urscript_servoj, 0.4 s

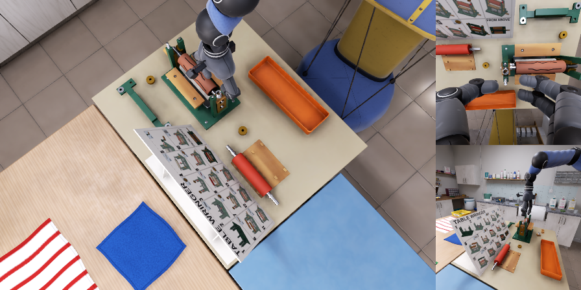R joints 132 35 -130 104 -70 30 -103, 763 -260 227, -1 0 -100, -27 -96 1, 35, tips 0 -29 159, 15 28 160, -15 28 160. Torso joints 640. Base. Camera 1065 20 1107, -18 -18 -97, -63 77 -3
servoj([2.3072, 0.6136, -2.2679, 1.8093, -1.2244, 0.5157, -1.7896])
rq_move(196)
set_thumb([0.000, -0.029, 0.159])
set_index([0.015, 0.028, 0.160])
set_middle([-0.015, 0.028, 0.160])
set_torso([0.640])
set_base([0.000, 0.000, 0.0000])

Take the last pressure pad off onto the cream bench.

servoj([2.2565, 0.6100, -2.2738, 1.8116, -1.1810, 0.4641, -1.8547])
set_base([0.000, 0.000, -0.0001])
